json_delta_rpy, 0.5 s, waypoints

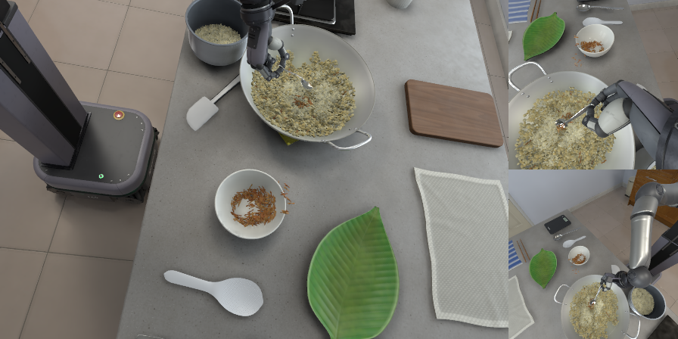R 651 -97 161, 74 8 -66, -40 -75 -54, 0, tips 14 32 90, 16 42 91, 5 38 52, -8 37 47. Camera 548 -543 682, 11 37 -92, 98 9 15

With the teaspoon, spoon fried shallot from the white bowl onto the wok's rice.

{"arm": {"position": {"x": 11.3, "y": 2.5, "z": 9.2}, "rotation": {"roll": -17.5, "pitch": 12.5, "yaw": 9.4}, "thumb": {"thumb_x": 1.8, "thumb_y": 7.9, "thumb_z": -4.7}, "index": {"index_x": 1.5, "index_y": -7.1, "index_z": -4.3}, "ring": {"ring_x": 0.0, "ring_y": -0.5, "ring_z": 0.4}}}
